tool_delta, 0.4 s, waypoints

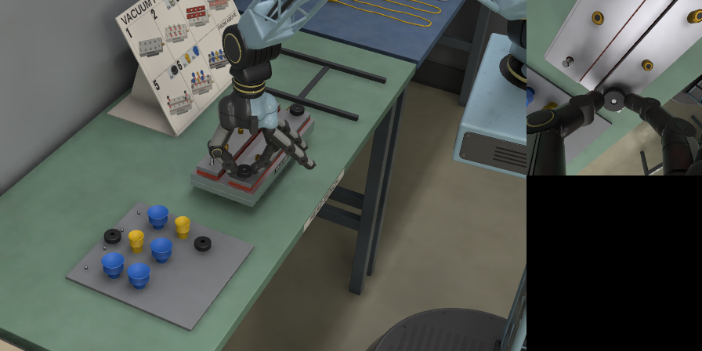R 16 1041 1352, -1 100 -1, 98 1 20, 24, tips 0 -25 175, 30 126 155, 0 22 177, -30 126 156. Base. Camera 1144, 3 62 78, 100 -5 0

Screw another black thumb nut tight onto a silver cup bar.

R501499500500500509486t500521491i500499501m500468485r500499501 B500500500
